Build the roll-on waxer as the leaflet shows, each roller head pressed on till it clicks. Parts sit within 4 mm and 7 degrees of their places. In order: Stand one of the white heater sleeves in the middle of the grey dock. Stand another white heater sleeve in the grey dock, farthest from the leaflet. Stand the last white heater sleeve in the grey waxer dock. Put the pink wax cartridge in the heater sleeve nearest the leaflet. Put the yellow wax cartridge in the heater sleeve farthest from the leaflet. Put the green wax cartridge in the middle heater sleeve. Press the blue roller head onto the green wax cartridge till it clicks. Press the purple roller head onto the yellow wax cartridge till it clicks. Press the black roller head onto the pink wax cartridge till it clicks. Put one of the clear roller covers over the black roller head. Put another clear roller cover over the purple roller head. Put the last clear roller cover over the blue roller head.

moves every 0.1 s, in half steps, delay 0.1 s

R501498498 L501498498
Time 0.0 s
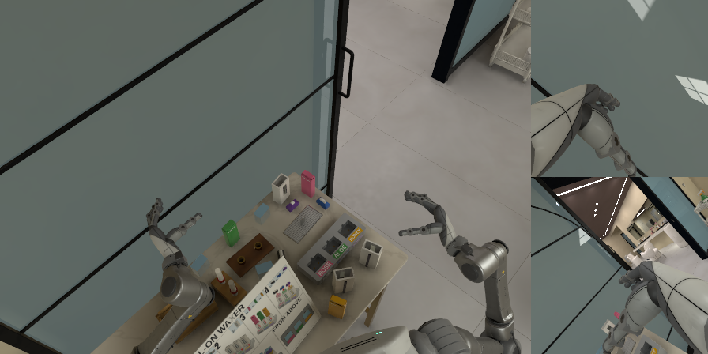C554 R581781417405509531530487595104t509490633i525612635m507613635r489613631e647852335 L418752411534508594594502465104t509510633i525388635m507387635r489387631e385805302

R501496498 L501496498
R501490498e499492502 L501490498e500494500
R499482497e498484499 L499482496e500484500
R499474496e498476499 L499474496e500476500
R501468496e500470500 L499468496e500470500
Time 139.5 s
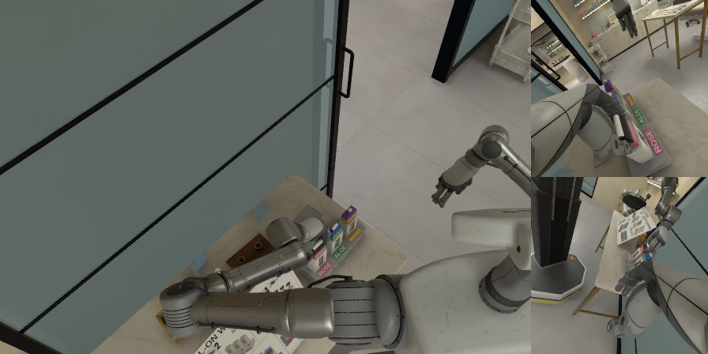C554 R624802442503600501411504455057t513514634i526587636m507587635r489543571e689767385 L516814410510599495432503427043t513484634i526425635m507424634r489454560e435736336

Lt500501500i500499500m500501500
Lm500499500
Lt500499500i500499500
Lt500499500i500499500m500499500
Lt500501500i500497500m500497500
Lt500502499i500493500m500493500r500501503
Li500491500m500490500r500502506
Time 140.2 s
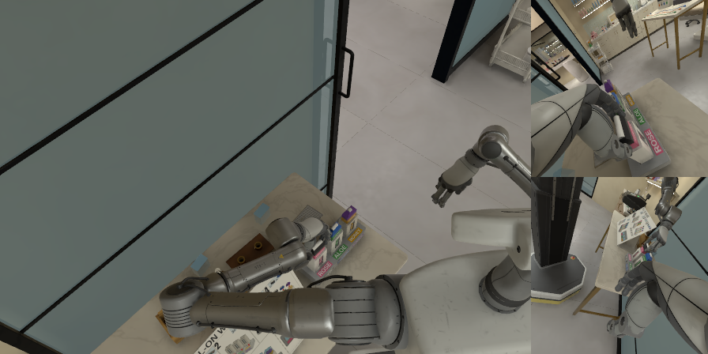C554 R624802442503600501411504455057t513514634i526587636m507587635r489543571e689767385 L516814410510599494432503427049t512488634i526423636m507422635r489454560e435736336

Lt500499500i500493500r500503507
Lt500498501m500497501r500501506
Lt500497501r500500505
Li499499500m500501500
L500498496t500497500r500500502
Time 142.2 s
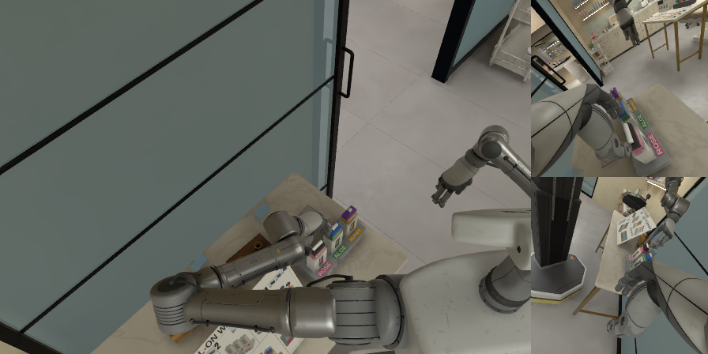C554 R624802442503600501411503455057t513514634i526587636m507587635r489543571e689767385 L515803409510599494432503427056t513485634i525413636m507413635r489456571e432727336

L482490518502498500500t499505500i500495500m500494500
L465484539504498500500t499509500i500492500m500491500
L447482557506498498500i500493500
L436484567508496498500
L430492574508494498500
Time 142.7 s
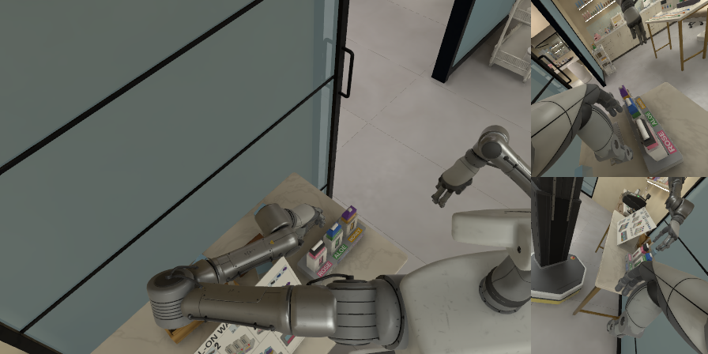C554 R624802442503600501411504455057t513514634i526587636m507587635r489543571e689767385 L509800417511599497432505427072t511493634i525405636m507405635r489456571e431722338

L430500574508494500500
L432512574510496500500
L434524570510496500500
L436536567508496500500
L437546565508496500500
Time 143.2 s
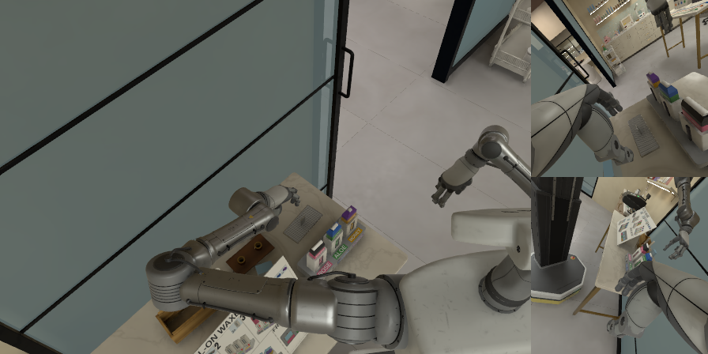C554 R624802442503600501411504455057t513514634i526587636m507587635r489543571e689767385 L490802437513599505436512424074t511494634i525404636m507404635r489456571e432716346

L443554561508496500500
L445562557508494502500
L447568553510494502500
L451568549510496502500
L461558539508496500500
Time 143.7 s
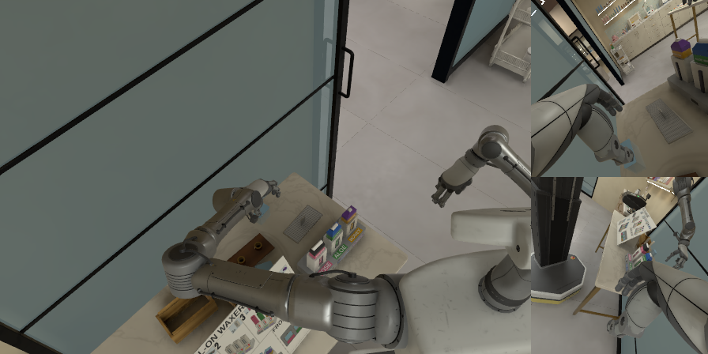C554 R624802442503600501411504455057t513514634i526587636m507587635r489543571e689767384 L475818454513598512439518423074t511494634i525404636m507404635r489456571e438728355

L473544529
L484526514502498502500
L494512506
L498502500
hold
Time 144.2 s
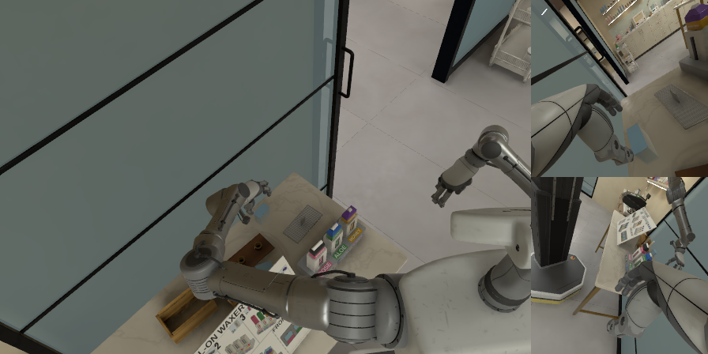C554 R624802442503600501411504455057t513514634i526587636m507587635r489543571e689767384 L468828461513598516440521422074t511494634i525404636m507404635r489456571e444740359

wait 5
L502496498
hold
hold
hold
L508518496502500500500
L512540492
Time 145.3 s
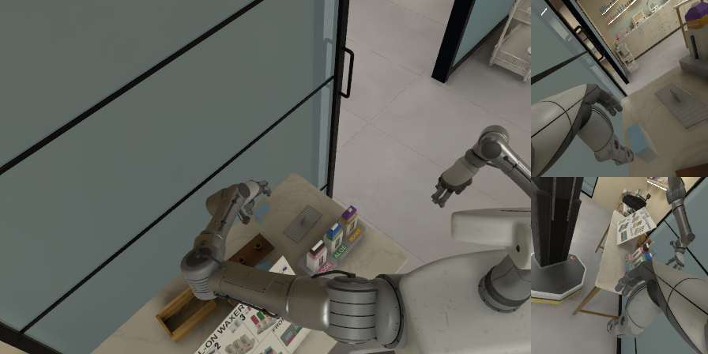C554 R624802442503600501411504455057t513514634i526587636m507587635r489543571e689767384 L468828461513598516440520422074t511494634i525404636m507404635r489456571e444740359

L510554492e528538511
L506552496
L504544496
L504532496
L502516498
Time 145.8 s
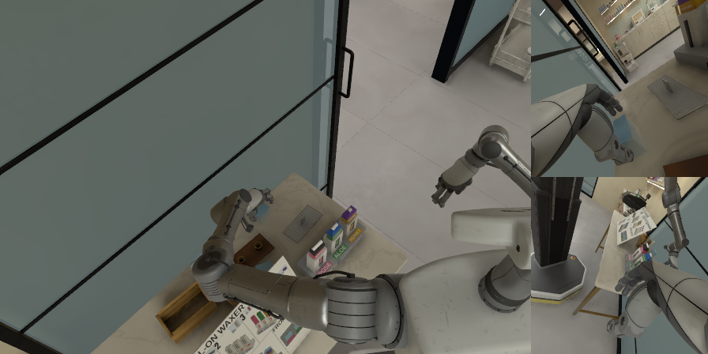C554 R624802442503600501411504455057t513514634i526587636m507587635r489543571e689767384 L469841460513598517440521423074t511494634i525404636m507404635r489456571e450749360

hold
hold
hold
Lt500498500i500502500m500504500
Lt501497500i500504500m500505500
Lm500505500
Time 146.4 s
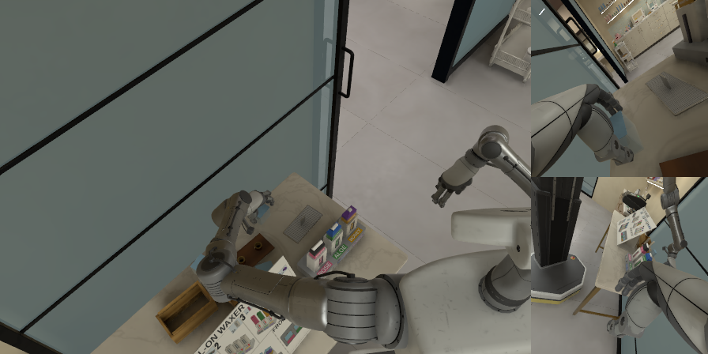C554 R624802442503600501411504455057t513514634i526587636m507587635r489543571e689767384 L469843460513598517440521423073t511494634i525404636m507405635r489456571e452751361

Lt501497500i500504500m500505500
Lt501497500i500504500m500505500
Lt501497500i500504500m500505500
Lt501496500i500504500m500505500
Lt501496500i500505500m500505500
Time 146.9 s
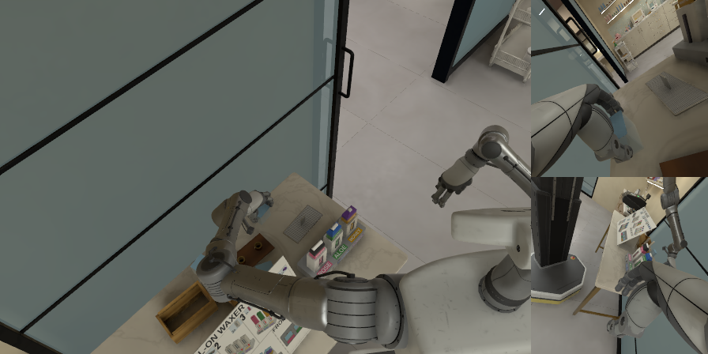C554 R624802442503600501411504455057t513514634i526587636m507587635r489543571e689767384 L469843460513598517440521423061t512489634i525411636m507413635r489456571e452751361

Lt500501500i500505500m500499500
Li500505500m500499500
Lt500499500i501500500m500501500
Lt501493500i500501500m500504500
Lt501488499i500503499m500505499r500500497
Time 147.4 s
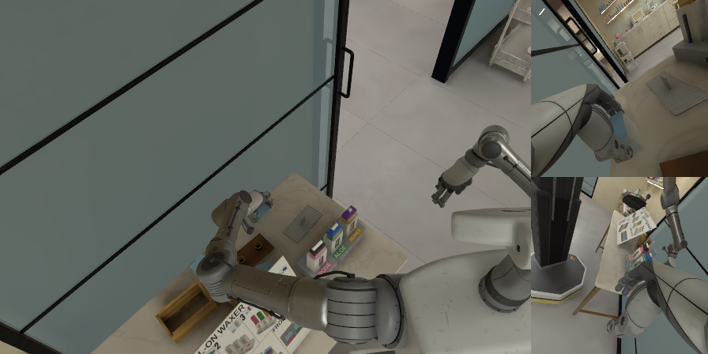C554 R624802442503600501411504455057t513514634i526587636m507587635r489543571e689767384 L469843460513598517440521423058t512490634i526416636m507414635r489456571e452751361

Lt501487499i499506499m500506499
Lt501488499r500500497
Lt501488499i499507499m500508498r500500497
Lt501488499r500500497
Lt501488499r500500497
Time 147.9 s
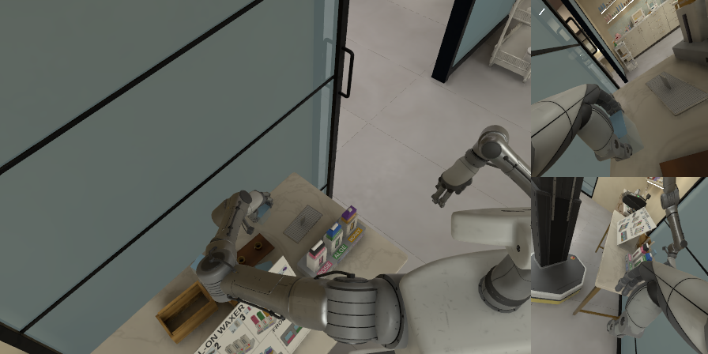C554 R624802442503600501411504455057t513514634i526587636m507587635r489543571e689767384 L469843460513598517440521423055t512487634i525416635m507416635r489456567e452751361

Lt501487499m499507499r500499497
L502482496t501487499r500499497
L502452496t501487499r500499497
L508424492t501487499e458440489
L516406482500502502500t501487499m500506499r500499498e450420485
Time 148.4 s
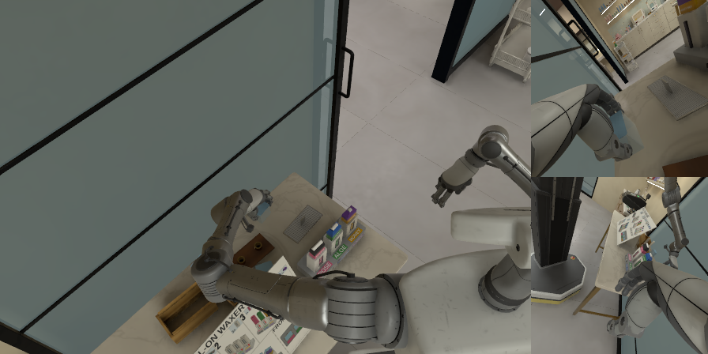C554 R624802442503600501411503455057t513514634i526587636m507587635r489543571e689767384 L469837460513598517440521422055t512487634i525417635m506416635r489455562e449748360

L527400471500504500500t501487499e450408481
L533400463t501487499r500499499e456408481
L537402461500504500500t501487499e464412483
L541404459t501487499r500499500
L543406457498504498500t500487499
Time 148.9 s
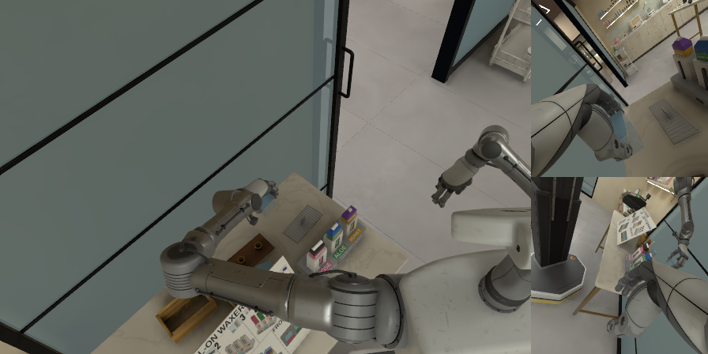C554 R624802442503600501411503455057t513514634i526587636m507587635r489543571e689767384 L476812452512598517438520424055t512487634i525417635m507416635r489454560e436724354

L547408453t500487499
L551416449t500487499
L557424441500504500500t500487499
L563438435t500487499
L566454428498504500500t500487499
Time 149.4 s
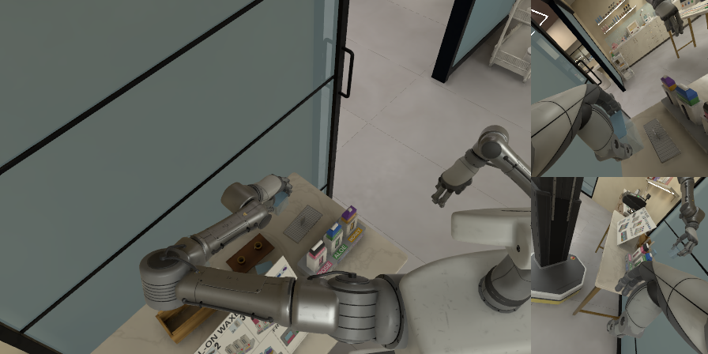C554 R624802442503600501411503455057t513514634i526587636m507587635r489543571e689767384 L489790439512598516436520426055t512487634i525417635m507416635r489453560e430710343

L572478424t500487499i500506500
L574498422500504498500t500487499
L572518422500504498500t500487499
L568534424t500487498
L561538435498502500500t500487498
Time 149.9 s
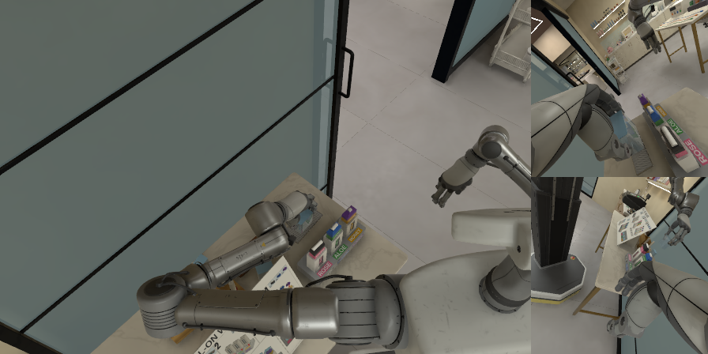C554 R624802442503600501411503455057t513514634i526587636m507587635r489543571e689767385 L507788419513598515434519427055t512487634i526417636m507416635r489453560e429716331

L549534449t500487499
L533524465500502500500t500487499
L518514480t500487499
L510506490500502498500t500487499
Lt500487499
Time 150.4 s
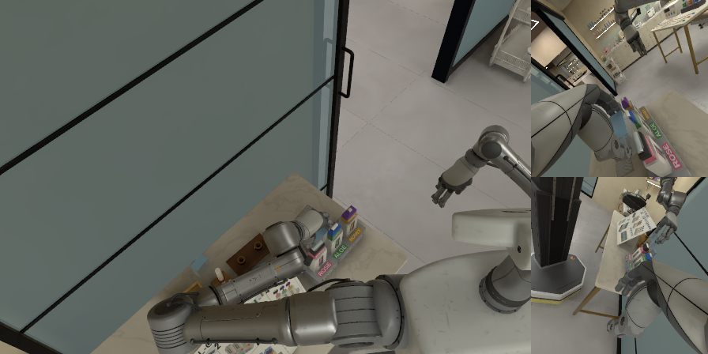C554 R624802442503600501411503455057t513514634i526587636m507587635r489543571e689767385 L516795409513598514433519428055t512487634i526417636m507416635r489453560e432730324

Lt500487499
Lt500487499
Lt500487499i499506499
Lt500487499
L500498498t500487499
Lt500487499
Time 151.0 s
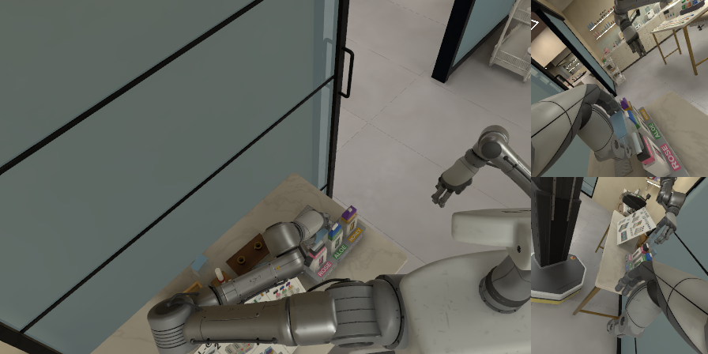C554 R624802442503600501411504455057t513514634i526587636m507587635r489543571e689767385 L517796409514598514433519428055t512487634i525417636m507416635r489453560e432730324

L500498498500500502500t500487499
Lt500487499
Lt500487499
Lt500487499
L502500498t500487499
L500504496504502498500t500487499
L498508494506506496500t500487499
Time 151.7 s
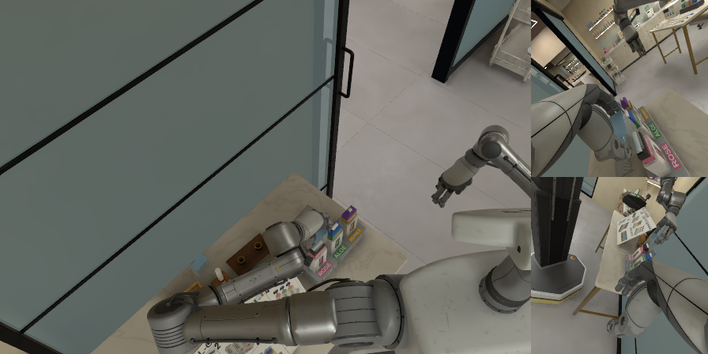C554 R624802442503600501411504455057t513514634i526587636m507587635r489543571e689767385 L516796409513598514433519428055t512487634i525417635m507416635r489453560e432730325

L498514496504504496500t500487499
L500520498t500487499
L502526498t500487499
L502532498t500487499
L502544496t500487499m500507498
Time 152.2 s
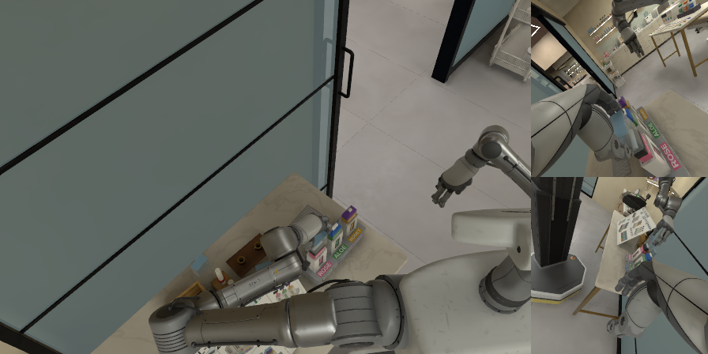C554 R624802442503600501411504455057t513514634i526587636m507587635r489543571e689767385 L516800409516597516432523430055t512487634i525416635m507416635r489453560e433733323

L500556496t500487499
L500544498t500486499
L500528498502500500500t500486499
Lt500486499
L502502498t500486499
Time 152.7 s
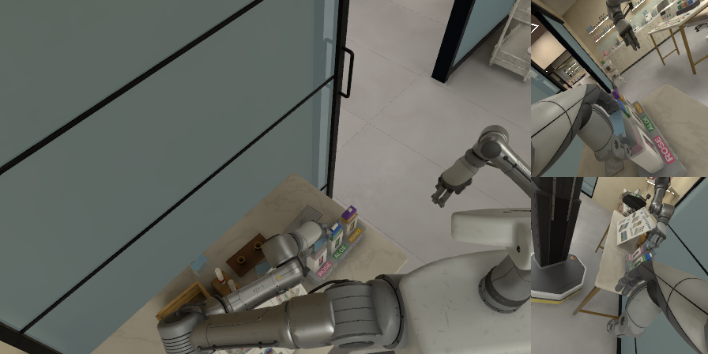C554 R624802442503600501411504455057t513514634i526587636m507587635r489543571e689767385 L516811409516597516432523430056t512488634i525416635m507416635r489453560e436740322

Lt500486499
Lt500486499
Lt500490499i500504499m500505499
Lt500496500i500501500m500502500
Lt500501500i500499500m500499500
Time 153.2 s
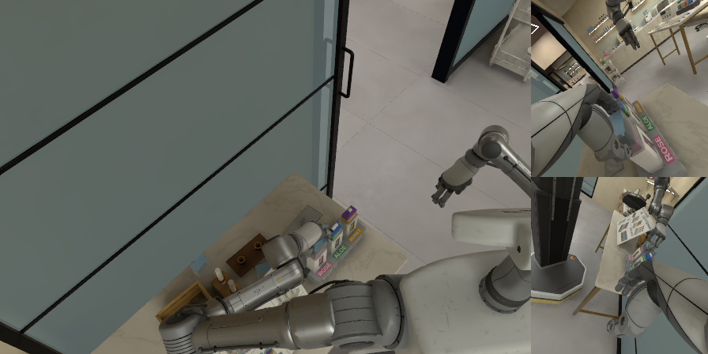C554 R624802442503600501411504455057t513514634i526587636m507587635r489543571e689767385 L516811409516597517432523430056t512489634i526416635m507416635r489453560e436741321

hold
Li500499500m500499500
Lt500501500i500499500m500499500
Lt500503500i500497500m500497500
Lt499504500i500496500m500497500
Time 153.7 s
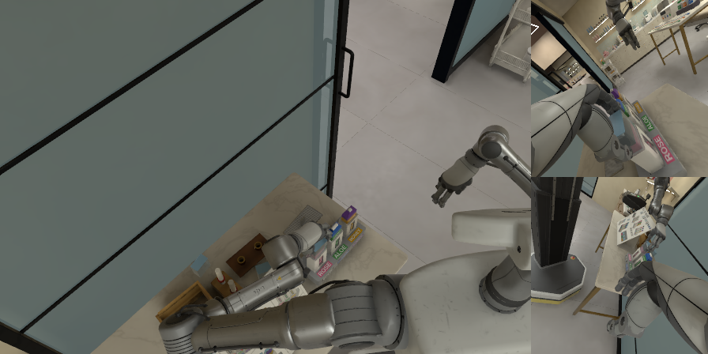C554 R624802442503600501411504455057t513514634i526587636m507587635r489543571e689767385 L516811409516597517432523430060t512491634i526415635m507414635r489453560e436741321

Lt500501500i500495500m500496500r500501503
Lt500498500m500497500r500501505
Lt501497500r500501506
L500498496r500501506
Lt500498500r500501505
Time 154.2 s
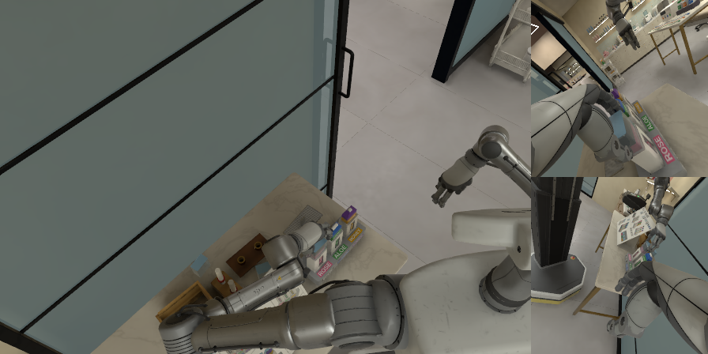C554 R624802442503600501411504455057t513514634i526587636m507587635r489543571e689767385 L516811409516597517432523430065t512491634i526409635m507409635r489455566e436741321

L498498496r500502504
L498498496
hold
hold
hold
L502476498
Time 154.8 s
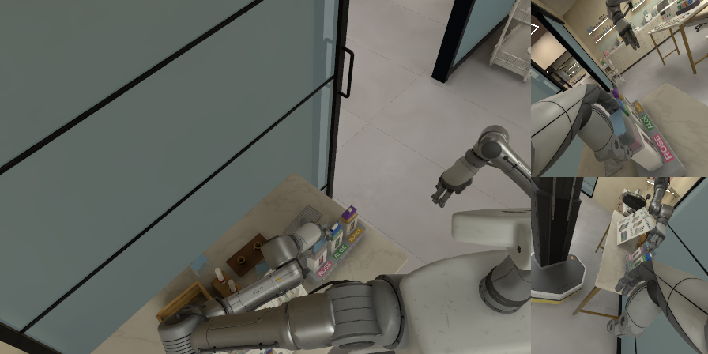C554 R624802442503600501411504455057t513514634i526587636m507587635r489543571e689767385 L515811409516597517432523430064t512490634i526409635m507409635r489457571e435740321

L502454498
L500444498
L502450496
L502468498
hold
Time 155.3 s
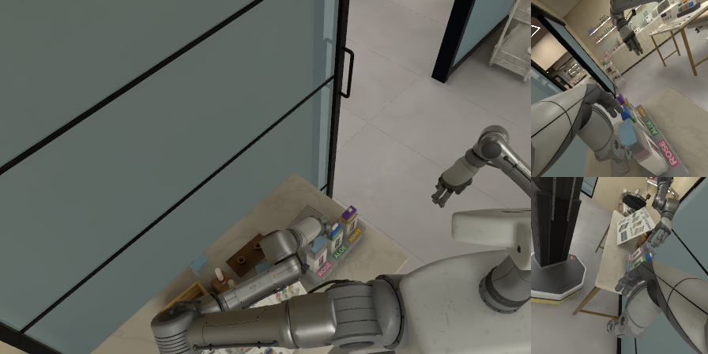C554 R624802442503600501411504455057t513514634i526587636m507587635r489543571e689767385 L515802408516597517432523430064t512490634i526409635m507409635r489457571e433734321

hold
L502498498
L502492498t500501500i500498500m500498500
L500468500500504500500t499505500i500495500m500495500
L498438504498506498500i500495500m500495500
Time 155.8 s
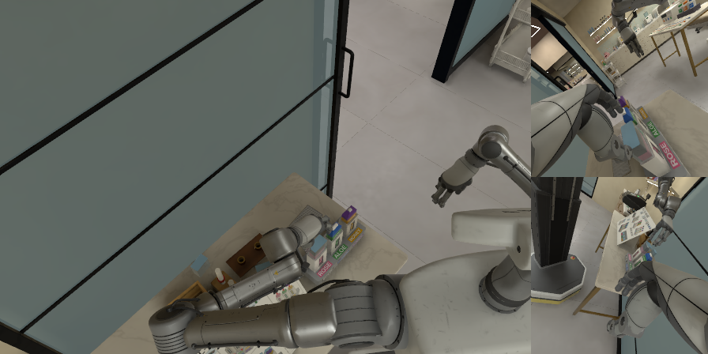C554 R624802442503600501411504455057t513514634i526587636m507587635r489543571e689767385 L516800409516597517432523430065t512490634i526409635m507409635r489457571e432732322

L494412512496508498500
L491402524496510498500t500501500
L485404542496510496500
L477414561496510496500
L470432577496510498500
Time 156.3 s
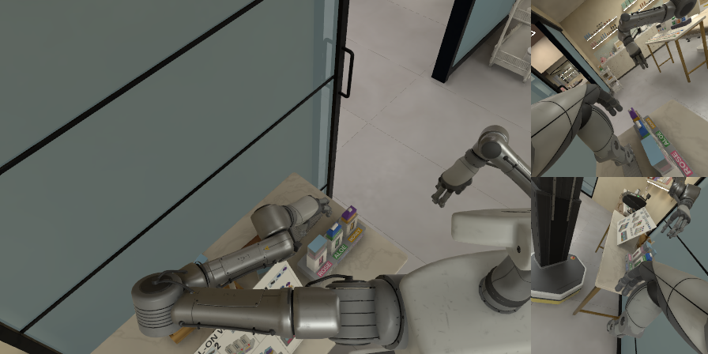C554 R624802442503600501411504455057t513514634i526587636m507587635r489543571e689767385 L513779414519597513427522435074t511494634i526404635m507404635r489457571e428708331

L464450589496510498500
L462470597496510498500e516490572
L462482599496510496500
L454492593496510496500
L444494579496510498500
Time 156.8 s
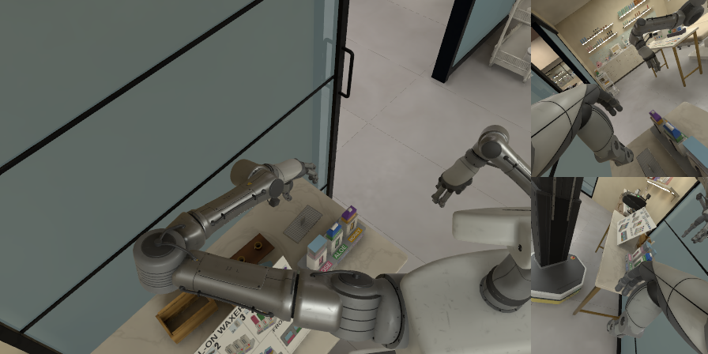C554 R624802442503600501411504455057t513514634i526587636m507587635r489543571e689766384 L504768438522597507422522441074t511494634i526404635m507404635r489457571e431697348

L429496536496510498500
L420498486496510498500
L425498438498510498500
L440498411498510498500e485476442
L452506399496510500500e485470438
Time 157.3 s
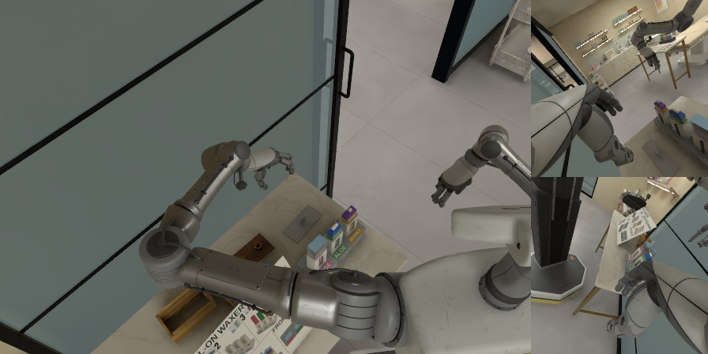C554 R624802442503600501411503455057t513514634i526587636m507587635r489543571e689766384 L485768443525597502418523448074t511494634i526404635m507404635r489457571e431701349

L460516401494510500500e489476444
L462534407494510498500e493484452
L466554415494510498500
L472574429494512498500
L479590444494512498500
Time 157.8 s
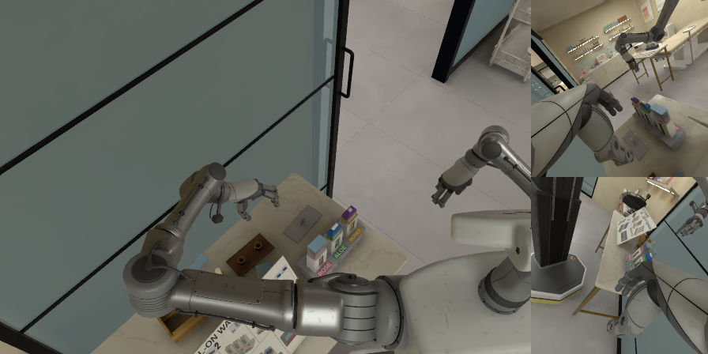C554 R624802442503600501411503455057t513514634i526587636m507587635r489543571e689768385 L474775419527596497414522455074t511494634i526404635m507404635r489457571e428695334

L485602462494510500500
L493606478494510500500
L500608488494510500500e511578536
L502608496494510500500e517580540
L502606498496510500500e523586543
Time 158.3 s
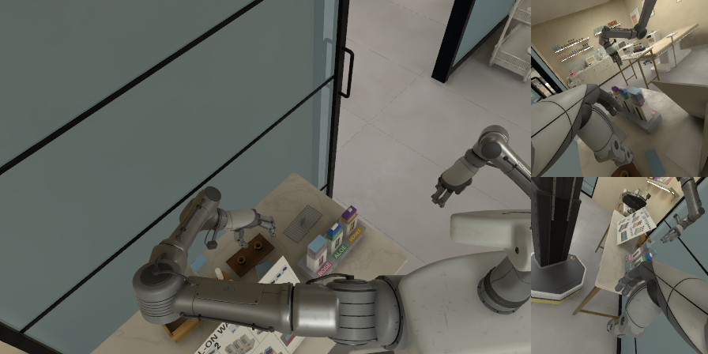C554 R624802442503600501411504455057t513514634i526587636m507587635r489543571e689767385 L470801410528595489410522462074t511494634i526404635m507404635r489457571e429711337

L502604498496510500500e527584541
L502586498498508502500
L504564500498506502500
L502538498498504502500
L502518498
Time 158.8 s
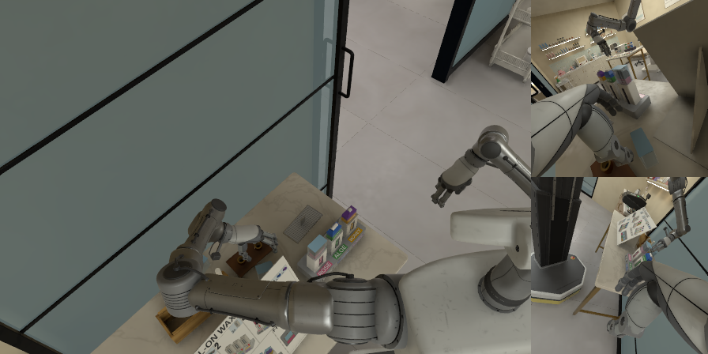C554 R624802442503600501411504455057t513514634i526587636m507587635r489543571e689767385 L470826410528595484408522469074t511494634i526404635m507404635r489457571e435730346

hold
hold
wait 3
L502496500
hold
hold
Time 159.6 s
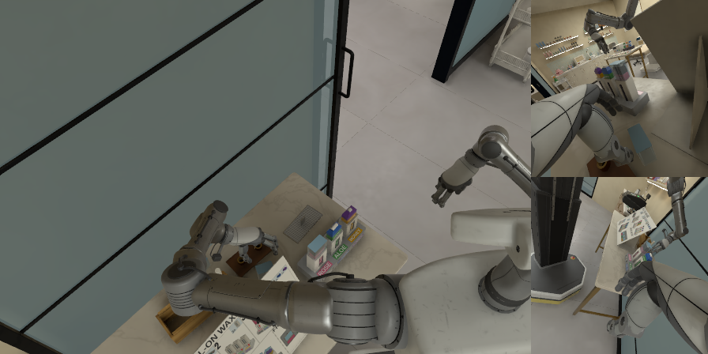C554 R624802442503600501411504455057t513514634i526587636m507587635r489543571e689767385 L470828410527595483407521469074t511494634i526404635m507404635r489457571e436732347

hold
L508516484
L511536472
L511550470502498500500
L507554478
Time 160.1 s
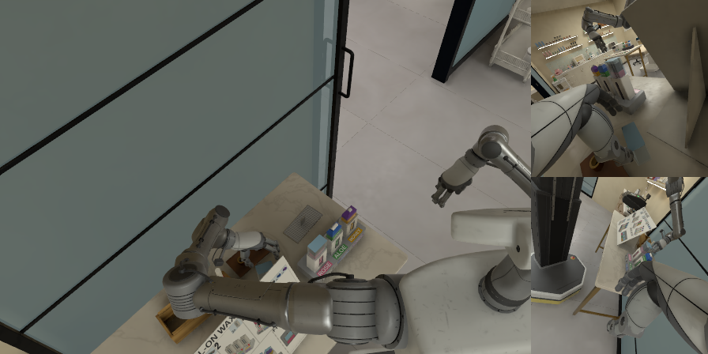C554 R624802442503600501411504455057t513514634i526587636m507587635r489543571e689767385 L471833407527595483407521469074t511494634i526404635m507404635r489457571e437734346

L506548486
L504536494e516526516
L502518500
hold
hold
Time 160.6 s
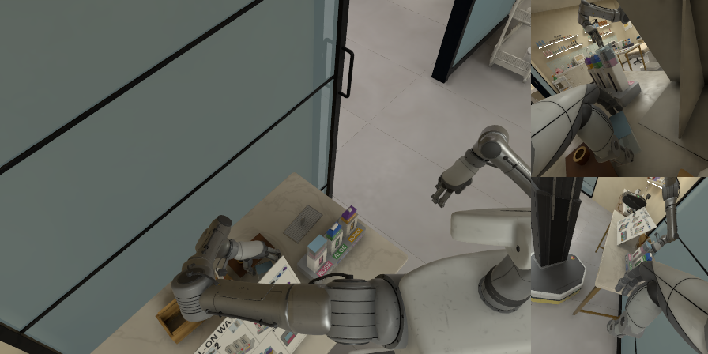C554 R624802442503600501411504455057t513514634i526587636m507587635r489543571e689767385 L472843405527595484407522469074t511494634i526404635m507404635r489457571e440741346

hold
hold
Lt500499500i500502500m500502500
Lt501496500i500505500m500505500
L502498498i500505500
Lt501496500i500505500m500505500
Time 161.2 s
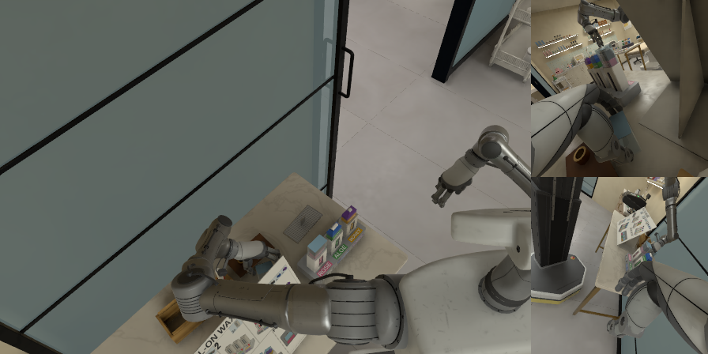C554 R624802442503600501411504455057t513514634i526587636m507587635r489543571e689767385 L472843405527595484407521469071t511493634i526406635m507406635r489457571e440741346

Lt501496500i500505500m500505500
Lt501496500i500505500m500505500
Lt501496500i500505500m500505500
Lt501496500i500505500m500505500
Lt500501500i500499500m500505500
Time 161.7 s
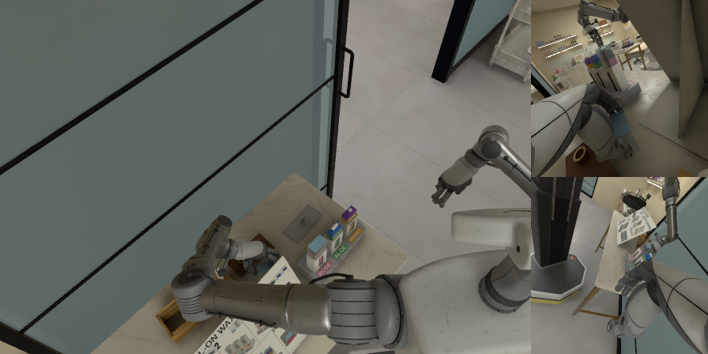C554 R624802442503600501411504455057t513514634i526587636m507587635r489543571e689767385 L472843404527595484407521469058t512488634i526413635m507414635r489457571e440741346

Lt500496500i500501500m500501500
Lt501491499i500503499m500502499r500500498
Lt501486499i499506500m500504499r500500497
Lt501488499r500500497
Lt501487499i499507500m500507499r500500497
Lt501488499r500500497
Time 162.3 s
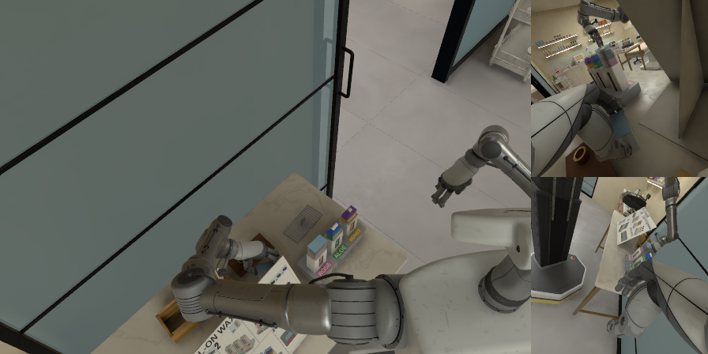C554 R624802442503600501411504455057t513514634i526587636m507587635r489543571e689767385 L472843404527595484407521469055t513486634i525414636m507415635r489457568e440741346

Lt501488499i500507499r500500497
Lt501487499r500499497
L502492498t501487499r500499497
L502468498500498500500t501487499r500499497
L502438498500496500500t501487499
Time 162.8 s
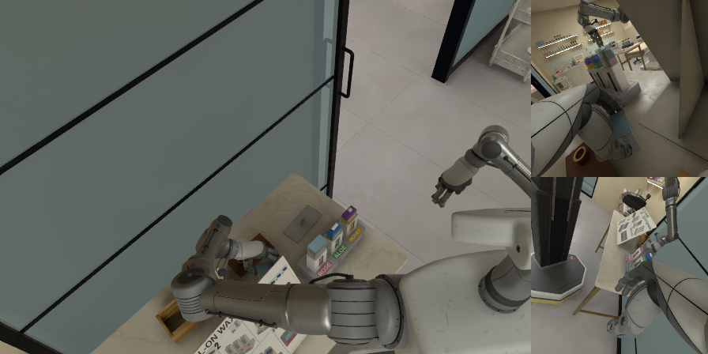C554 R624802442503600501411504455057t513514634i526587636m507587635r489543571e689767385 L472843404527595484407521469055t512487634i526415635m507416635r489456563e440741346

L500410498500494500500t501487499r500499498
L502394498500490500500t501487499e467422475
L504388498500488500500t501487499r500498499e469412475
L506388500500488500500t501487499e475416475
L514390504498488498500t501487499e481420476
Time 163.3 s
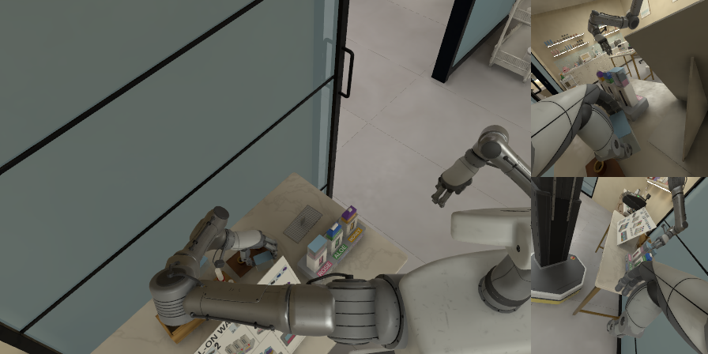C554 R624802442503600501411504455057t513514634i526587636m507587635r489543571e689767384 L472820405527595486410520462055t512487634i526415635m507416635r489454560e432722339

L524392509500488498500t501487499
L540402517500490498500t501487499
L557412523500488498500t501487499
L573428532500488498500t501487499
L585444538500488500500t501487499
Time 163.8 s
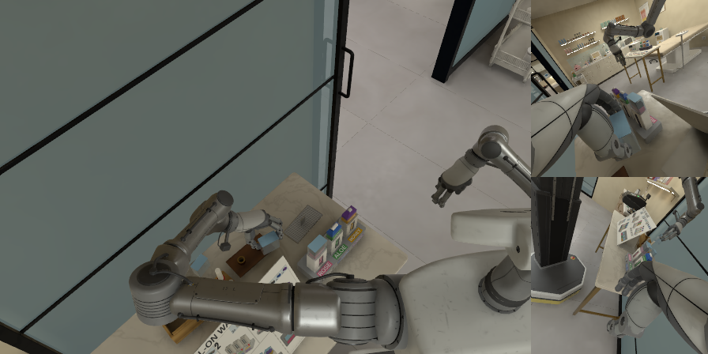C554 R624802442503600501411504455057t513514634i526587636m507587635r489543571e689767385 L480794408529595489414520453055t512487634i526415635m507416635r489453560e428704334

L595464542500488500500t501487499e507496542
L599480544500488500500t501487499
L599490546500488500500t501487499
L599496546502488500500t501487499
L601498546502488500500t501487499
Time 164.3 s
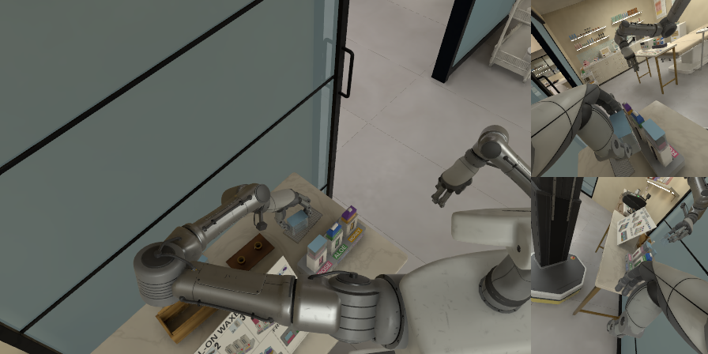C554 R624802442503600501411504455057t513514634i526587636m507587635r489543571e689767385 L503786420529595491420519444055t512487634i526415635m507416635r489453560e430703344

L601500546502488500500t501487499
L601504546502488500500t501487499
L601508544502488500500t501487499
L599518544502488500500
L591528542502488500500
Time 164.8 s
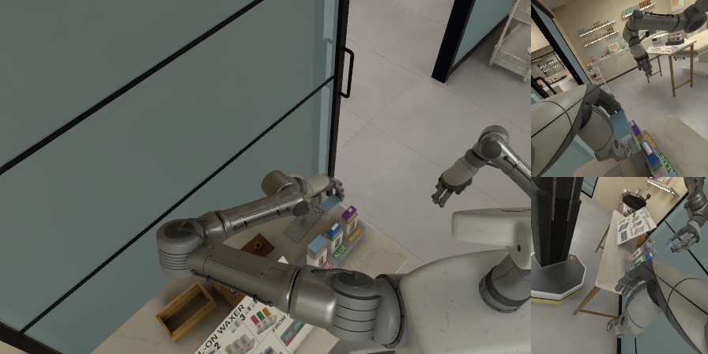C554 R624802442503600501411504455057t513514634i526587636m507587635r489543571e689767384 L529786432530595493426519436055t512487634i526415635m507416635r489453560e437712362

L569538530504488500500
L542542519504490500500
L520534508
L508518502
hold
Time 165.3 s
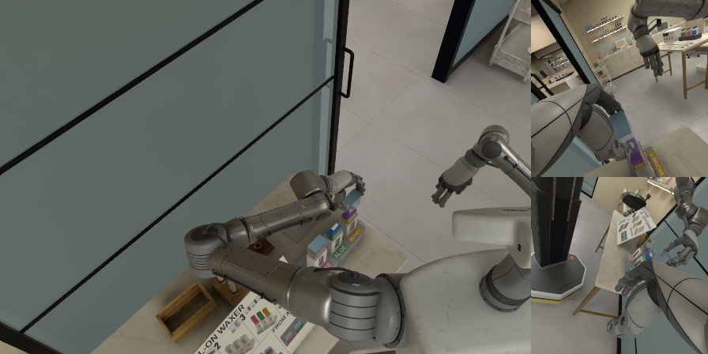C554 R624802442503600501411503455057t513514634i526587636m507587635r489543571e689767384 L545794440531595497431520430055t512487634i526415635m507416635r489453560e446733369

L500502498
hold
hold
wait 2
L500500496
hold
